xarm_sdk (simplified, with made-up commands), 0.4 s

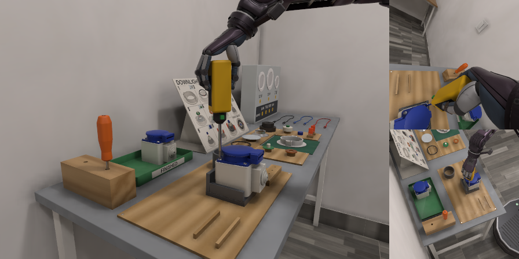R 369 -384 257, -3 -4 -100, 89 45 -4, 37, tips 14 15 104, 17 64 105, 3 65 105, -11 64 102, -23 60 92. Base. Camera 268 138 283, 28 -93 -23, -96 -29 0
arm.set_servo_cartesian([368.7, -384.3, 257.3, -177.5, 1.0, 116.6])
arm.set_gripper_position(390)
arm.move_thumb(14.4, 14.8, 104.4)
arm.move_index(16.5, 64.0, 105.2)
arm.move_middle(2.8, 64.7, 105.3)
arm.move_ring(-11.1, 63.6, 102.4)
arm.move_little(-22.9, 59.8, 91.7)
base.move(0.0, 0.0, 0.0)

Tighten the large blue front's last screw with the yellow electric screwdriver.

arm.set_servo_cartesian([369.2, -384.3, 253.0, -177.2, 1.0, 113.9])
arm.set_gripper_position(234)
arm.move_thumb(5.5, 35.8, 98.4)
arm.move_index(16.4, 51.7, 102.4)
arm.move_middle(2.9, 57.1, 104.1)
arm.move_ring(-10.4, 59.5, 101.4)
arm.move_little(-22.8, 59.7, 91.7)
base.move(-0.1, 0.0, 0.0)
